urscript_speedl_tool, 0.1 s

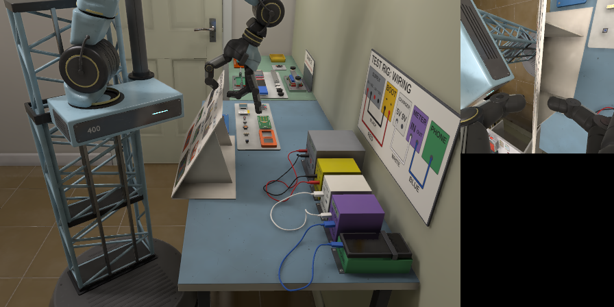R -24 423 1149, -47 88 -1, 88 47 1, 32, tips 0 -30 158, 30 124 157, 0 26 160, -30 125 157. Base. Camera 683, 0 49 87, 100 -1 0

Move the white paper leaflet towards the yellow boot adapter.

speedl(in_tool([-0.003, 0.000, 0.058, 0.00, 0.00, 0.00]), a=5)
rq_move(228)
set_thumb([0.000, 0.025, 0.000])
set_index([0.000, 0.000, 0.000])
set_middle([0.000, -0.032, 0.000])
set_ring([0.000, 0.000, 0.000])
set_base([0.000, 0.000, 0.00])
